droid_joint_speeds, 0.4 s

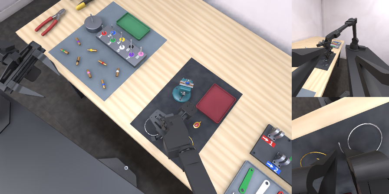R joints 46 29 90 -2 59 59, 388 -139 19, 4 1 -100, 22 98 1, 13. L joints 22 -20 139 97 67 52, 270 187 278, 4 -100 -9, -99 -3 -15, 66. Camera 209 -135 771, 33 17 -93, 55 -84 4

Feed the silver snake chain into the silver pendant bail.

[0.01, 0.02, 0.00, 0.00, -0.02, 0.01, 0.81, 0.00, 0.00, 0.00, 0.00, 0.00, 0.00, 0.00]
